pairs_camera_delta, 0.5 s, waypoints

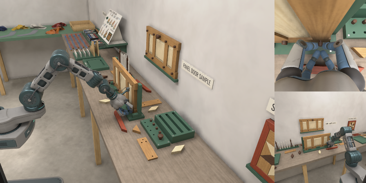R -63 131 1501, 52 62 59, -29 77 -56, 15, tips 0 -21 157, 22 0 157, 0 13 153, -12 0 152. Base. Camera 888, 2 -87 -49

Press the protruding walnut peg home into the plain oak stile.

position x=-10 y=+2 z=-4 rotation rx=+0.0 ry=+0.0 rz=+0.1 grip=+14 thumb thumb_x=+0 thumb_y=-5 thumb_z=+1 index index_x=+3 index_y=+0 index_z=+1 middle middle_x=+0 middle_y=+11 middle_z=+4 ring ring_x=-12 ring_y=+0 ring_z=+4 | base forward=+0 left=+0 turn_left=+0.0
